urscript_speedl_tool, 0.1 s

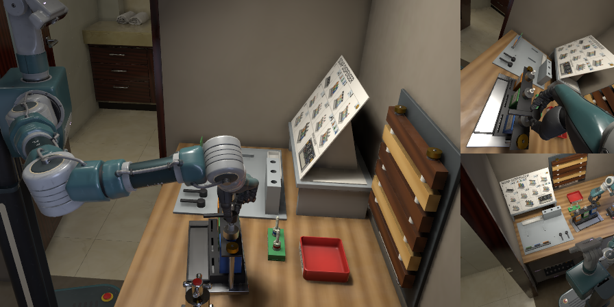R 15 559 759, 1 100 0, 29 -1 96, 15, tips 14 32 123, 26 60 125, 6 64 125, -10 42 56, -22 42 51. Base. Camera 750, 1 47 88, 100 -2 0

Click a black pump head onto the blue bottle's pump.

speedl(in_tool([0.005, 0.001, 0.024, 0.00, 0.00, 0.00]), a=5)
rq_move(255)
set_thumb([-0.007, -0.034, 0.030])
set_index([0.002, 0.017, 0.010])
set_middle([0.000, 0.023, 0.021])
set_ring([0.000, 0.000, 0.000])
set_little([0.000, 0.000, 0.000])
set_base([0.000, 0.000, 0.00])
